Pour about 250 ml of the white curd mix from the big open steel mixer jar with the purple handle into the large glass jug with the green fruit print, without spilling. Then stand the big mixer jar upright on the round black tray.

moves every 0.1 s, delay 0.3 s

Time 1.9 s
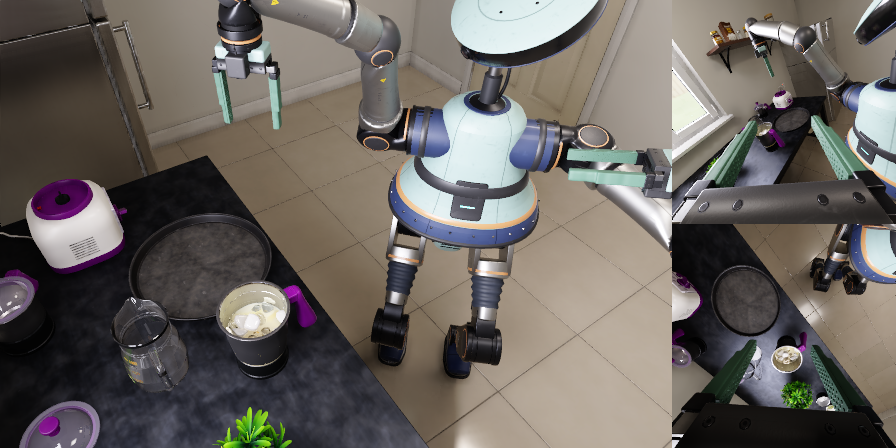C545 R461625440500600500598500480080e516600469 L589622406407517533537525590080e669675410

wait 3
R499500501500501500500
R497499502499502500500
R496499502499502501500
R496499503499503501500
R496499503499504501500e500502497
R494499503498504501500e499502496
R493498504498504501500e499501497
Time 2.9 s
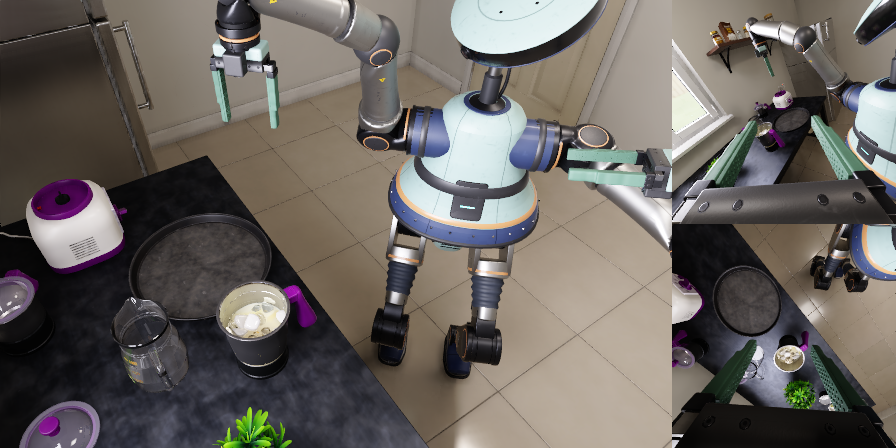C545 R460625441499600499597501476080e516600470 L589622406407517533537525590080e669675410

R493497505498505501500e498501498
R492497506497506501500e499501498
R491497506497506502500e499502498
R491496507497506503500e499502498
R490495508497507503500e499502497
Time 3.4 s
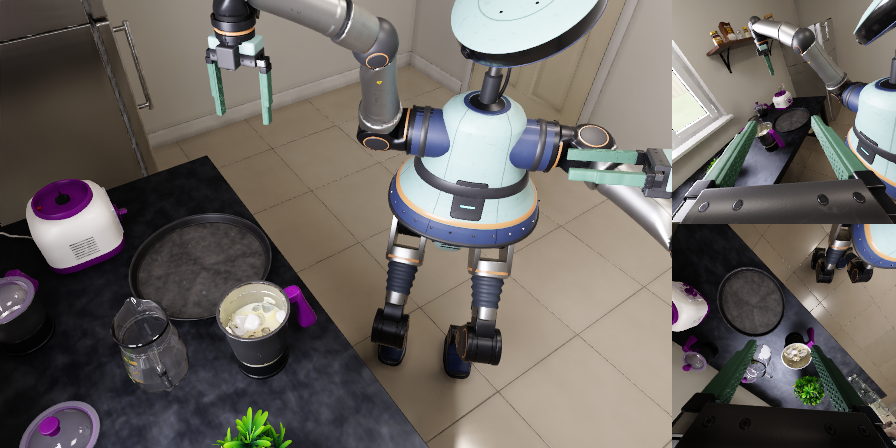C545 R456624443497600495595502468080e515600468 L589622406407517533537525590080e669674410

R489494508497508503500e498501497
R489494509496508504500e498502497
R489493510496509504500e499502497
R489491511496509505500e498502497
R489489511496509506500e498502496
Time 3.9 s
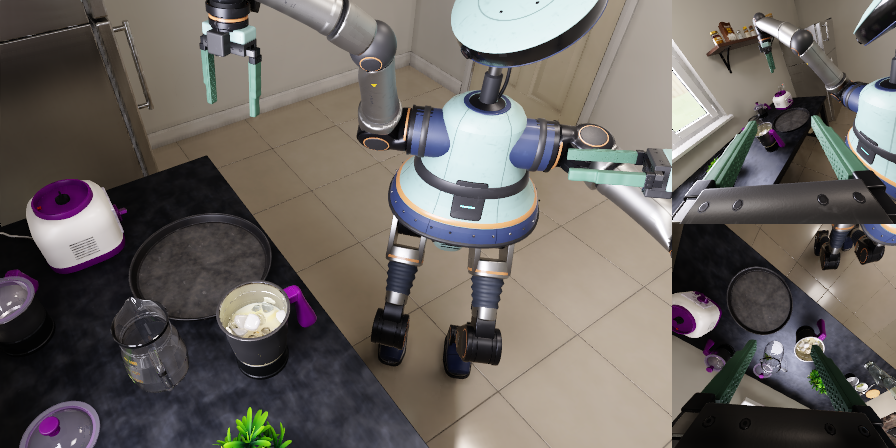C545 R451621448491599490590504456080e514601467 L588622406407517533537525590080e669674410

R489488512496509506500e498503496
R489486513496510507500e498502496
R489485514496510508500e499503496
R490483514496510509500e499503495
R491481514496510510500e499503495
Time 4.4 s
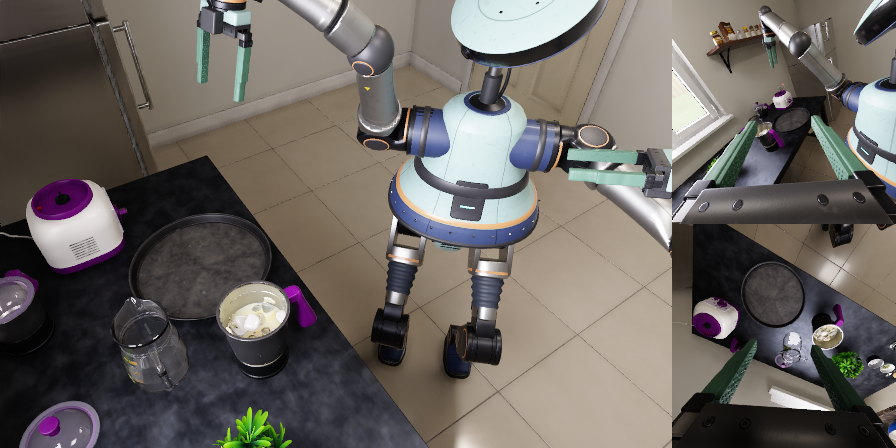C545 R444615454477596484579509439080e513603465 L589622406407517533537525590080e669674410

R492479515496510511500e499503495
R494478515496510511500e499504495
R495477516498510512500e499504493
R495478517503510513500e498507489
R495481520511512514500e496513483
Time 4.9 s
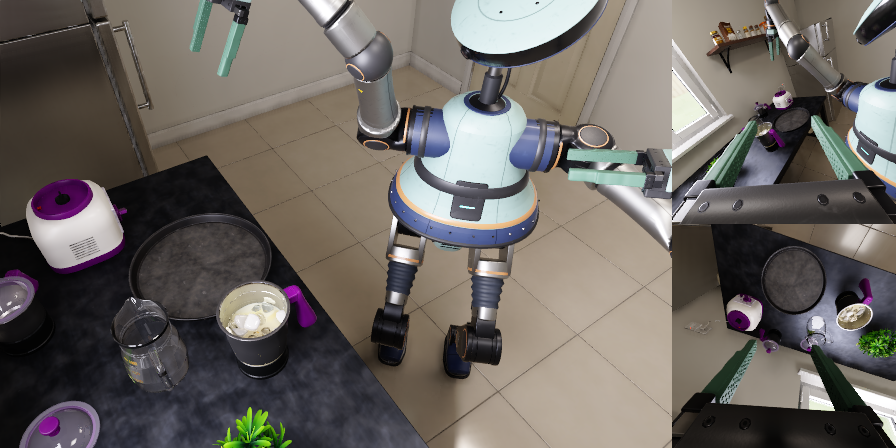C545 R440604462456588483563517424080e512604462 L589622406407517533536525590080e669675410

R495487522523514513500e493521475
R499490522533515510500e491527470
R506488519538515508500e491532468
R514483515541515506500e491536469
R522478507542516505500e491539471
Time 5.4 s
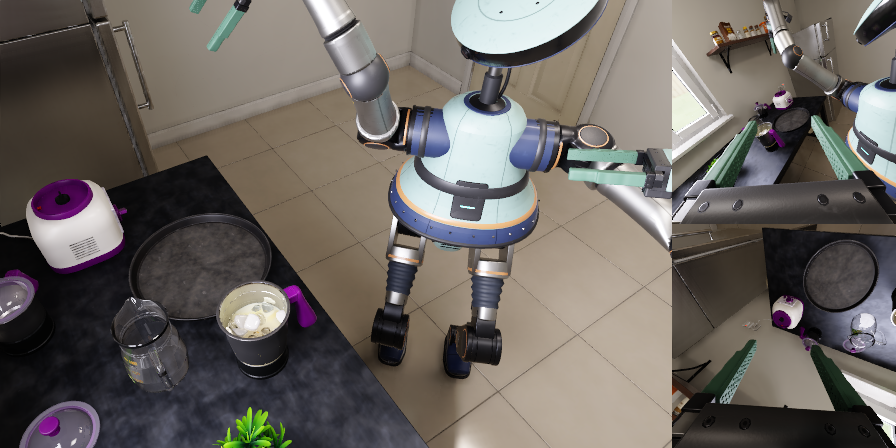C545 R437595472437576513540547422080e510610455 L589622406407517533536525590080e669675410

R530473497543517504500e491542474
R538470486543518504500e493544476
R545470473542519503500e493546480
R553473460542520503500e492549483
R558480450541522504500e490551487
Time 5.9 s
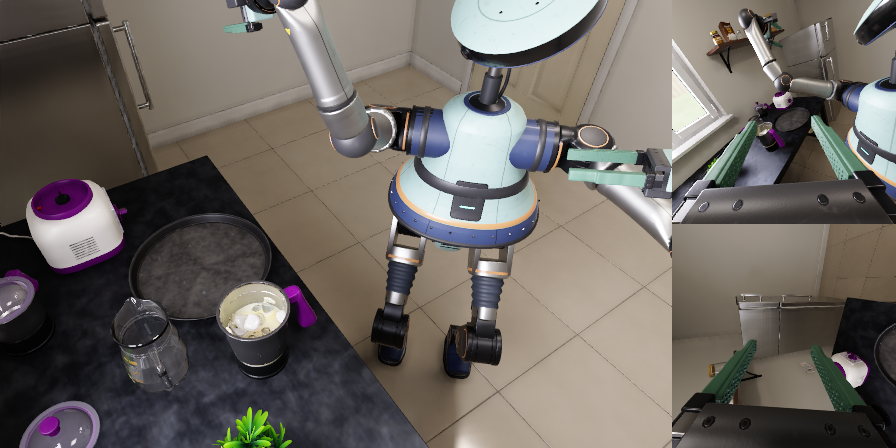C545 R449584476444532577516595472080e506630439 L589622406407517533536525590080e669675410

R563489447538527504500e486551493
R564501457531535503500e472547503
R555513478519537503500e458538513
R545520491509536505500e453528522
R541526494505534506500e452523528
